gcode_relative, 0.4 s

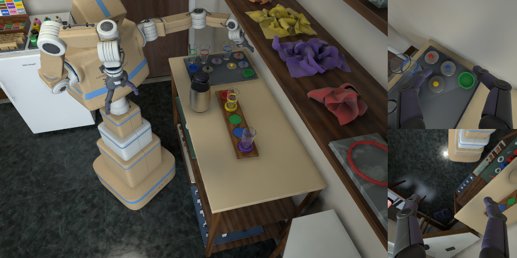R 367 -179 433, 0 0 -100, 0 100 0, 126, tips 0 -74 146, 0 74 147. L 355 801 190, 0 68 -73, 100 0 0, 83, tips 0 50 146, 0 -49 147. Base. Camera 1078 -592 1205, -40 49 -77, 76 65 2

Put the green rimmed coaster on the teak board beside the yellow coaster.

T1 G91 G1 X0.4 Y-0.5 Z-0.2
T2 G91 G1 X0.5 Y-0.4 Z0.5 A0.3 B0.0 C0.1 S83.0
M100 (base) -33.9 38.1 -6.0
